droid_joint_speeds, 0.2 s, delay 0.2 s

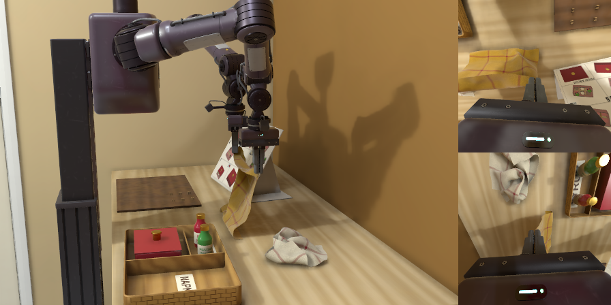R joints 105 30 -123 112 -62 3 79, 415 -119 212, -1 0 -100, -100 0 1, 2. L joints 107 35 -122 116 -65 3 157, 404 137 225, 0 0 -100, 20 98 0, 2. Torso joints 849. Base. Camera 5 -1583 573, 21 96 -20, 98 -22 -1

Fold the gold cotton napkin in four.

[-0.20, -0.27, -0.15, -0.65, 0.22, 0.14, -0.30, 0.97, -0.21, -0.25, -0.14, -0.61, 0.22, 0.08, -0.30, 0.97, 0.007, 0.000, 0.000, 0.00]
